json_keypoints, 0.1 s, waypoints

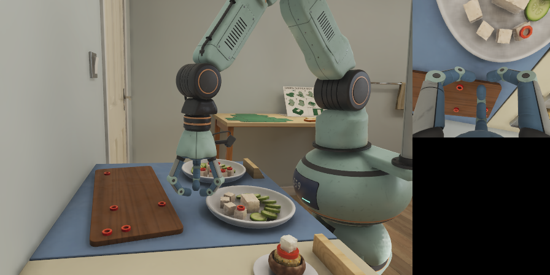R 436 176 53, 0 0 -100, 17 99 0, 23, tips 0 -19 132, 17 10 133, -17 10 133. Base. Camera 525 780 309, -17 -96 -20, -98 17 3
{"arm": {"points": [436.7, 176.0, 173.2, 432.9, 154.8, 53.2, 440.0, 197.0, 53.2], "thumb": [0.0, -19.5, 132.3], "index": [16.6, 9.6, 132.7], "middle": [-16.8, 9.9, 132.8]}, "base": [0.0, 0.0, 0.000]}

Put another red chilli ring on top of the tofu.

{"arm": {"points": [490.1, 153.3, 172.7, 486.7, 132.3, 52.7, 494.1, 174.3, 52.7], "thumb": [0.0, -19.4, 132.3], "index": [16.8, 9.8, 132.8], "middle": [-17.0, 10.2, 133.0]}, "base": [0.7, 0.6, 0.000]}
